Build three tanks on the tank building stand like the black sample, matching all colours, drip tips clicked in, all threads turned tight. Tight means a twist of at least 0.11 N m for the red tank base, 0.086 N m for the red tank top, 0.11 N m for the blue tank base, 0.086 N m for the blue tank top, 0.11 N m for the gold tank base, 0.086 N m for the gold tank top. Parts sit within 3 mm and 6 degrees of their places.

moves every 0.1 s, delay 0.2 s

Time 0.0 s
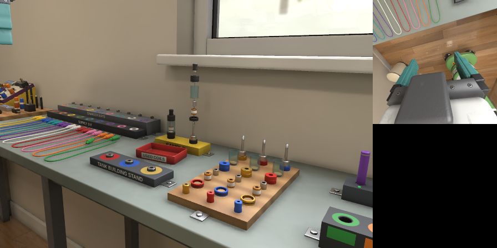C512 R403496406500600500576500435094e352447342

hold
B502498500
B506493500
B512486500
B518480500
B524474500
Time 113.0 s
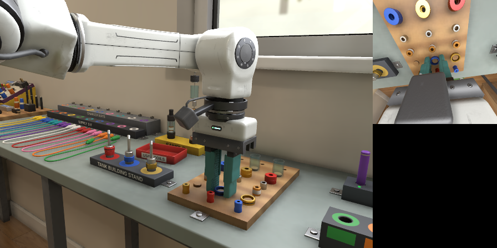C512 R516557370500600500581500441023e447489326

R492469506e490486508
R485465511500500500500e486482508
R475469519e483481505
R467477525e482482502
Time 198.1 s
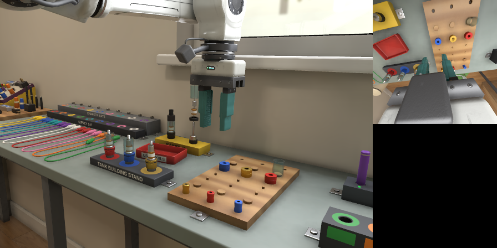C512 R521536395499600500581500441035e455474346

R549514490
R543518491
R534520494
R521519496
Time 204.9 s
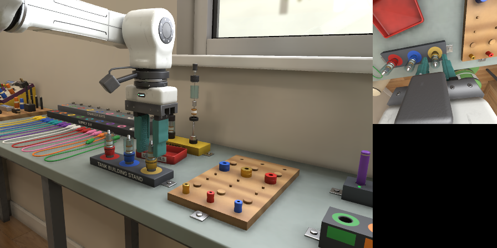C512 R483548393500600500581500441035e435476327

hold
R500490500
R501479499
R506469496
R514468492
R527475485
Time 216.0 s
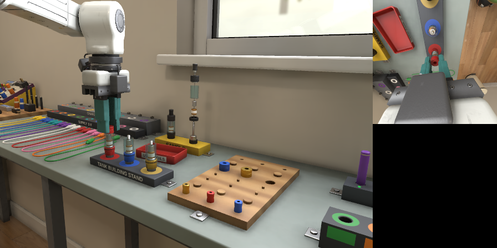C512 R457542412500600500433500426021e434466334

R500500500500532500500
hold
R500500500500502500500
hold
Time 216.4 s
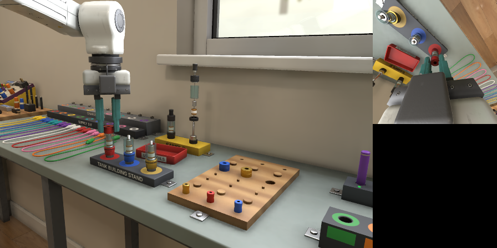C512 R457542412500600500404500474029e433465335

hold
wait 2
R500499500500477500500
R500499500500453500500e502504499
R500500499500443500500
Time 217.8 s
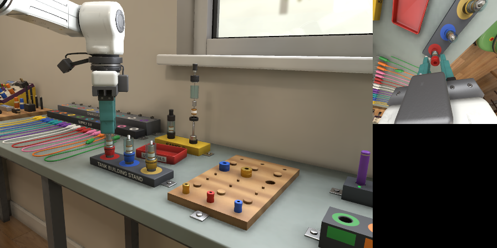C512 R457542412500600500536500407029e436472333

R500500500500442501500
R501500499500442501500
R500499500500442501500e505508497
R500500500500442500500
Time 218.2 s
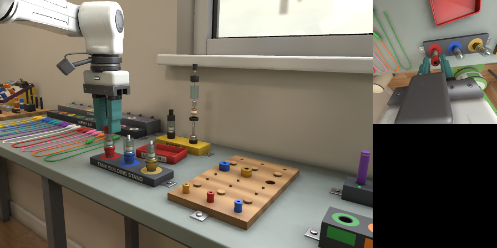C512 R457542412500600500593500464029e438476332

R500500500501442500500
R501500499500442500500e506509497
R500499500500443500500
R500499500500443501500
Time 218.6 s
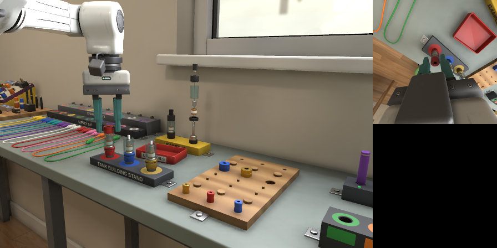C512 R457542412500600500589500546029e441480331

R500500500500442501500
R500500500500442500500e508508498
R500500500500442500500
R500500500500442501500
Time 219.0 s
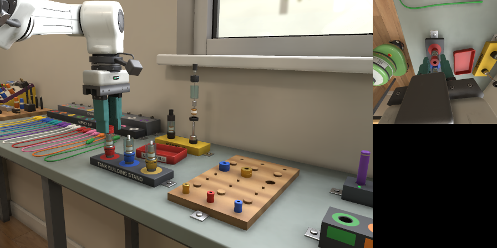C512 R457542412500600500526500597029e445484330

R501500499500442501500e510509497
R500500500501443501500
R500499500501443501484
R500500500500442500500e510509499
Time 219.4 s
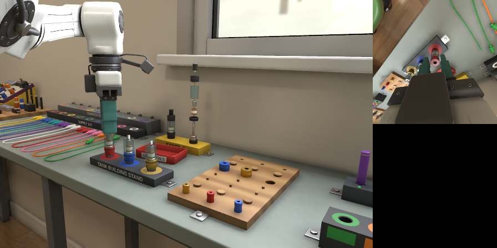C512 R457542412500600500445500584029e449487329

R500500500500446500500
R500500500500466500500
R500499500500487500500
hold
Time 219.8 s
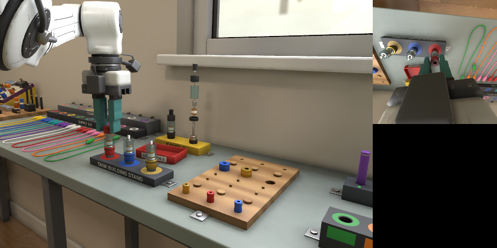C512 R457542412500600500402500521021e453490329

hold
hold
hold
R500499500500523500500
R500499500500546500500e489492500
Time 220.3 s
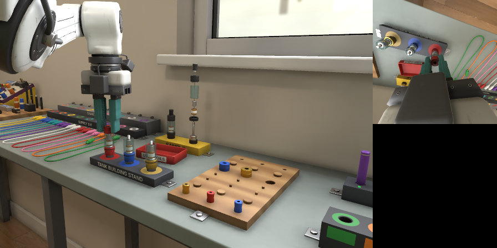C512 R457542412500600500401500516021e453490329

R500499500500557500500
R500499500500558500500
R500499500500558500500e489491501
R500499500500557499500
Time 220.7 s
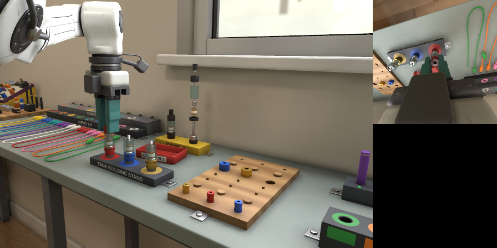C512 R457542412499600500438500578021e449488329

R500499500500557499500
R500499500500558500500e489489502
R500499500500558500500
R500499500500558500500
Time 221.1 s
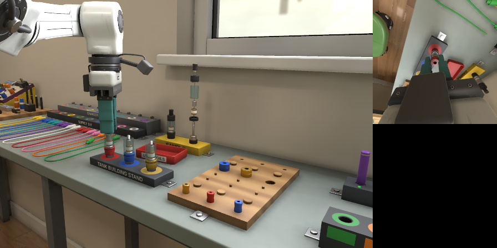C512 R457542412500600500516500599021e445484330

R500499500500558500500
R500499500500558500490e491488504
R500499500500557500500
R500499500500557500500
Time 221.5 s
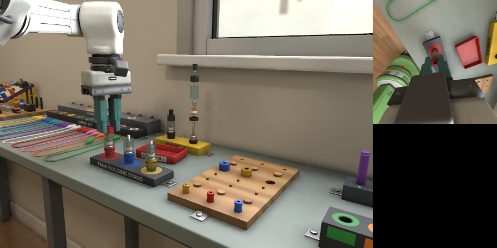C512 R457542412500600500584500554021e441479331

R500499500500558500500
R500499500500558500500e493489504
R500499500500558500500
R500499500499558500500
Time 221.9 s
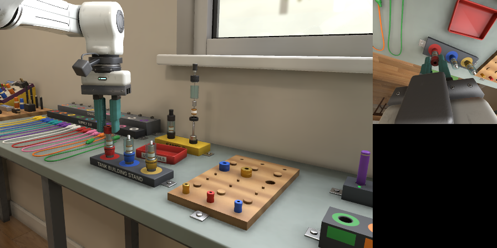C512 R457542412500600500596500473021e438475332

R500499500499558500500
R500499500500558500500e495490504
R500499500500558499500
R500499500500558499500
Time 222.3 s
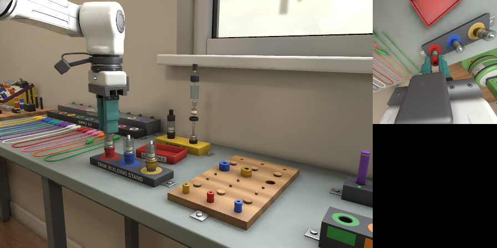C512 R457542412499600500545500411021e436471333

R500499500500557500500
R500499500500557500500e496489504
R500499500500558500500
R500499500500558500510
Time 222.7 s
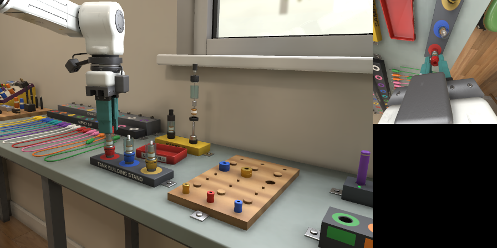C512 R457542412500600500464500407021e434468334

R500499500500558500508
R500499500500554500500
R500499500500535500500
hold
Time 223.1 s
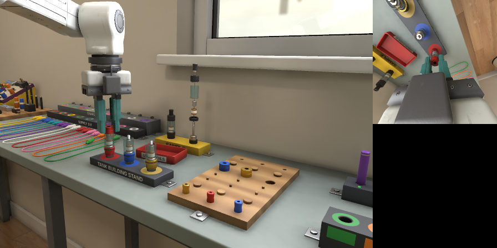C512 R457542412500600500407500463025e433465335

R500500499500502500500
hold
hold
R500499500
hold
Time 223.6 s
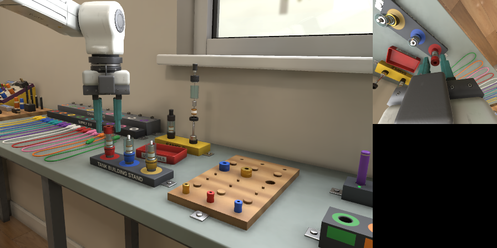C512 R457542412500600500403500474029e433465335

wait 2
R500500500500477500500e500499501
R500500500500454500500
R500500500500443500500
R500500499500442500500
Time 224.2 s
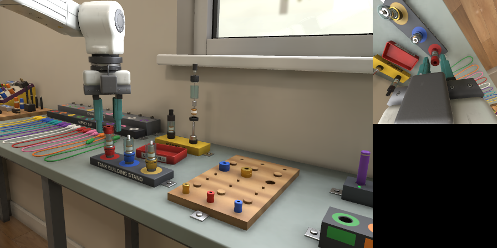C512 R457542412500600500416500445029e433465335

R500499500500442501500
R500500500500442501500e503506499
R500500500500442500500
R500500500500442500500
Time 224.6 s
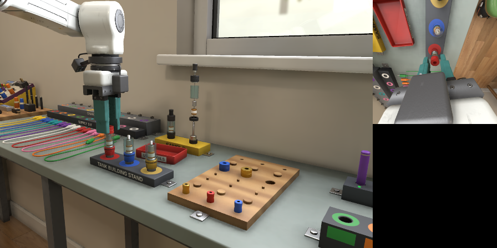C512 R457542412500600500485500401029e435469334

R500499500500443500500
R501499500500443501500e504507498
R500500499500442501500
R500500500500442500500
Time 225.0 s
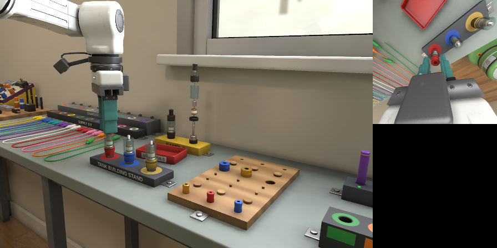C512 R457542412500600500563500422029e437472333

R500500499500442500500e505508497
R500500500500442501500
R500500500500442501500
R500500500501442500500e506510497
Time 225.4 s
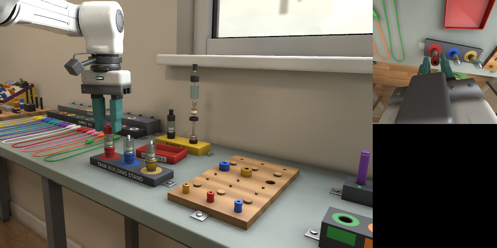C512 R457542412500600500600500495029e439476332

R500499500501443500500
R500499500500443500500
R501500500500442500500e507509498
R500500500500442501500
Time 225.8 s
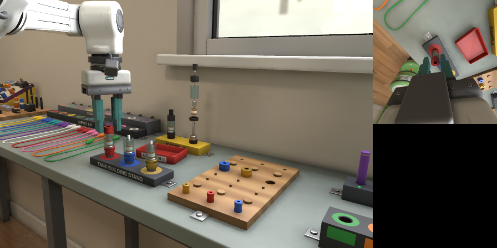C512 R457542412500600500571500571029e442480330

R500500500500442501500
R500500500500442500500
R500500499500442500500e508509497
R500499499500443500500
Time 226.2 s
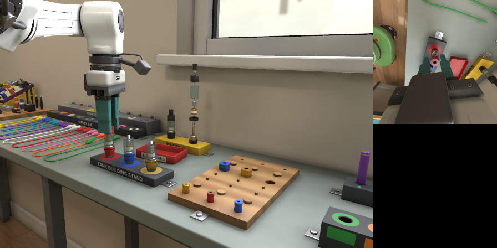C512 R457542412500600500494500600029e446485330

R500499500500443501500
R501500500500442501484e510508498
R501500500501442501500
R499499500501446501500
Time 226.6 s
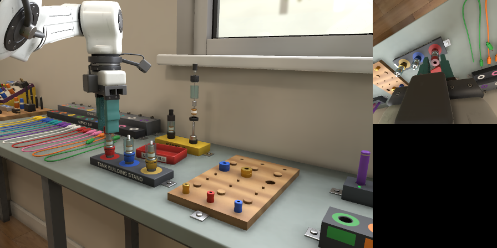C512 R457542412500600499422500563029e450488329

R500500500500466500500
R500500500500487500500
hold
hold
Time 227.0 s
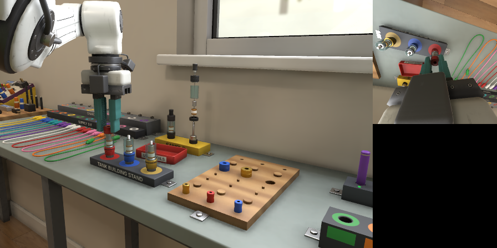C512 R457542412500600500401500516021e453490329

hold
R500500500500500500490
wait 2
R501500500500523500500e493495501
R501500500500547500500
R500500500500557499500
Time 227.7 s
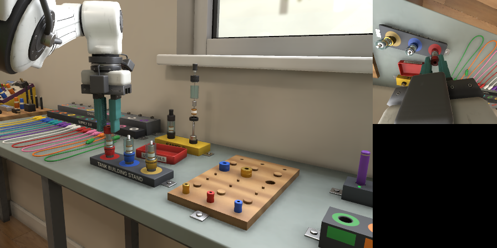C512 R457542412499600500404499527021e452490329

R500500500500557500500e489491502
R500500500500558500500
R500500500499558500500
R500500500499558500500e490490503
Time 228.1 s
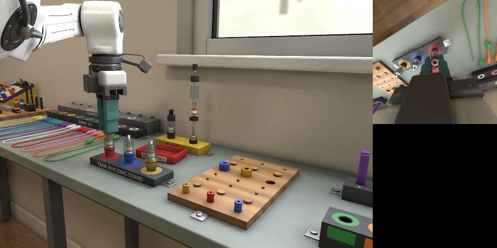C512 R457542412500600500455500590020e447486329

R500500500499558499500
R500500500499558499500
R500500500500557500500e491489503
R500500500500557500500
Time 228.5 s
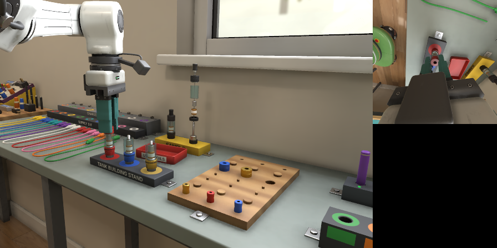C512 R457542412500600500537500593020e443482330

R500500500500558500500
R500500500500558500500
R500500500500558500500e492489503
R500500500500558500500
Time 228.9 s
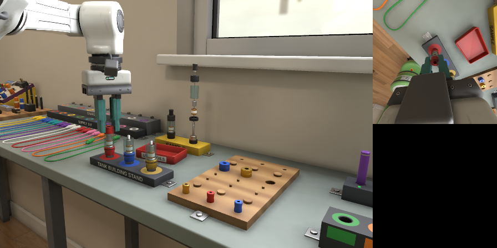C512 R457542412500600500594500535020e440478331

R500500500500558500500
R500500500500558500500
R500500500500557500500e494489504
R500500500499557500500
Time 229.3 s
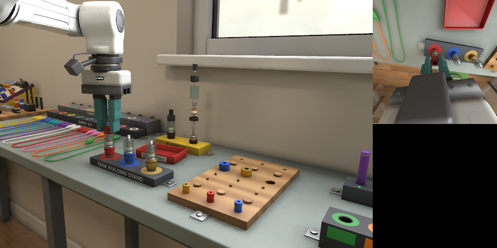C512 R457542412500600500589500454020e437474332

R500500500499558500500
R500500500500558500500
R500500500500558500500e496490503
R500500500500558500500
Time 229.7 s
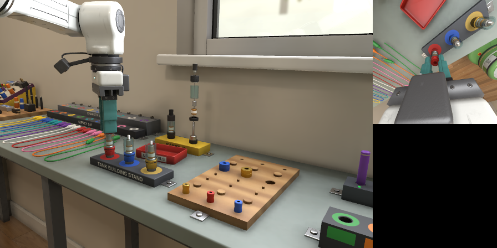C512 R457542412500600500525500403020e435471333

R500500500500558500500
R500500500500558500500
R500499500499558500510e497491504
R500499500499558500509
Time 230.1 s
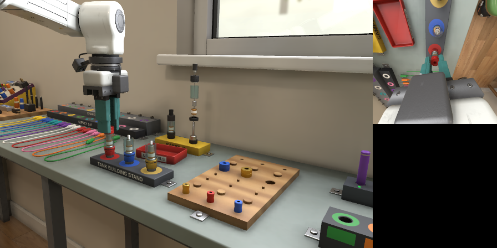C512 R457542412500600500445500417020e434467334

R500499500500554500500
R500499500500534500500
R500499500500513500500
hold
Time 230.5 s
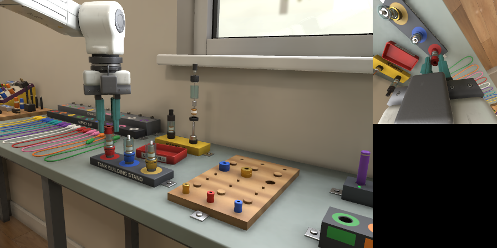C512 R457542412500600500404500472027e433465335

hold
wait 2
R500500500500477500500e501500500
R500500500500454500500
R500500500500443500500
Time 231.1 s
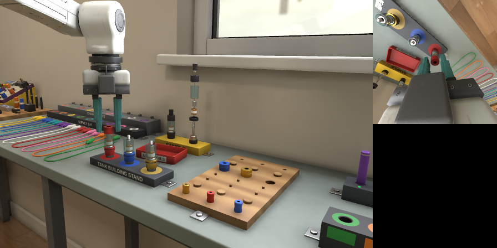C512 R457541412500600500404500471029e433465335

R500500499500442500500
R500500500500442501500e502506498
R500500500500442501500
R500499500500442500500
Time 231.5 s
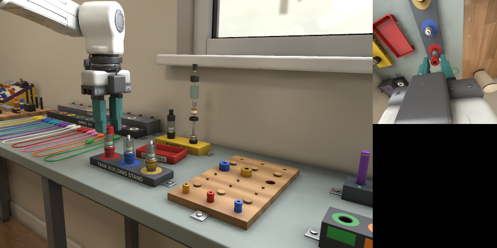C512 R457542412500600500455500411029e434468334

R500499500500442500500
R500500499500443500500e503507497
R500500500500443501500
R500500500500442501500
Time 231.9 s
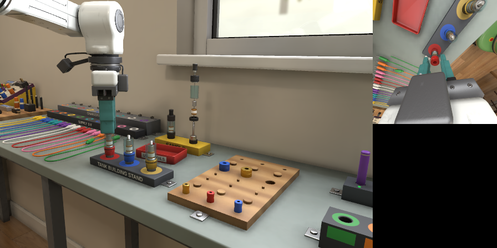C512 R457542412500600500536500407029e436471333

R501500500500442500500
R501499500501442500500e504508497
R500499500500442501500
R500500500500442501500
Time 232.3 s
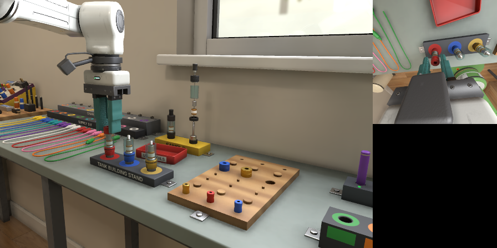C512 R457542412500600500593500464029e438475332

R500501499500442500500
R500500499501443500500e505509497
R500499500500443500500
R500499500500442500500
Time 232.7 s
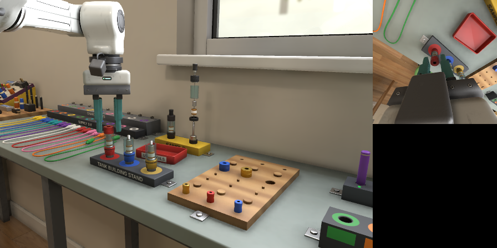C512 R457542412500600500589500546029e441479331

R500500500500442500500
R500500500500442501500e507509498
R500500500500442501483
R500500500500442501500
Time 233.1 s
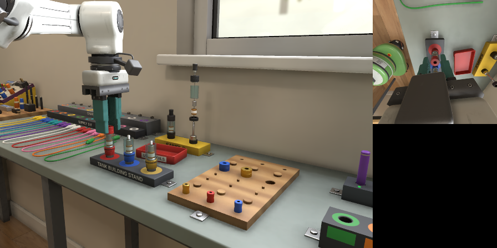C512 R457542412500600500526500597029e444483330

R501499500500446500500e509508498
R500500499500466500500
R499500500501487500500
hold
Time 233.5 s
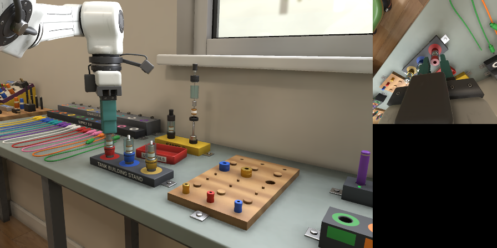C512 R457542412500600500450500587022e448486330

hold
hold
hold
R500500499500522501500
R500500499500544500500
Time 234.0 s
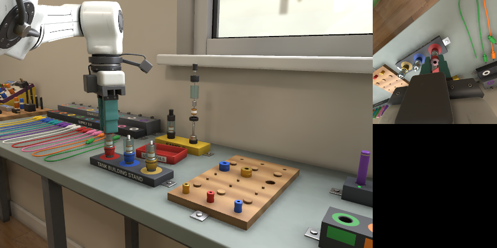C512 R457542412500600500446500584021e448487329

R499500500500554500500e490489502
R499500500500554500500
R499499500500554500500
R499499500500555500500
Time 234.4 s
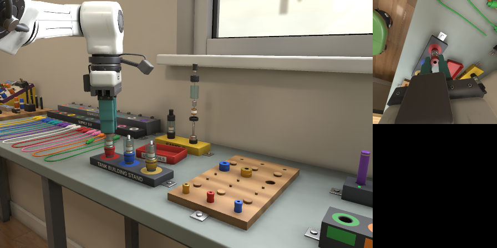C512 R457542412500600500512500599021e444483330

R499499500500555500500e490489503
R500499500500555500500
R500499500500555500500
R500499501500555500500
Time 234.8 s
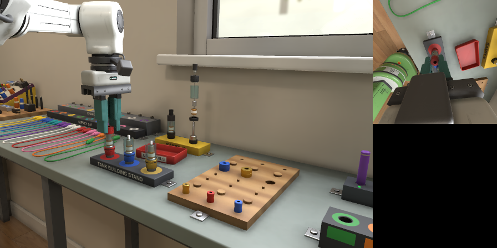C512 R457542412500600500578500562021e441479331

R500499501500554500500e493489503
R500499501500554500500
R500499501500554500500
R500499500500555500500e494490503
